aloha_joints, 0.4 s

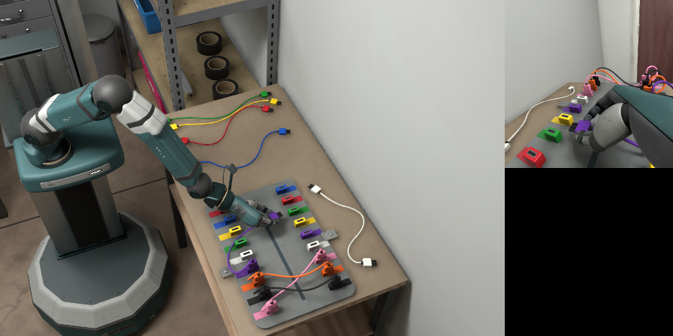R joints -49 47 103 -32 62, 484 548 56, -2 79 -62, 100 8 6, 10, tips 16 28 124, 15 63 125, 6 44 64. Torso joints 563. Base. Camera 1371 123 1434, -60 24 -76, 38 92 0
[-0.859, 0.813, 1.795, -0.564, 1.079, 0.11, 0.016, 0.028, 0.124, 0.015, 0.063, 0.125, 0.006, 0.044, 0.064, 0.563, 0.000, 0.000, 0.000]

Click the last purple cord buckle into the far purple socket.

[-0.863, 0.754, 1.734, -0.412, 0.787, 0.00, 0.016, 0.043, 0.120, 0.018, 0.048, 0.120, 0.006, 0.045, 0.062, 0.563, 0.000, 0.000, 0.000]
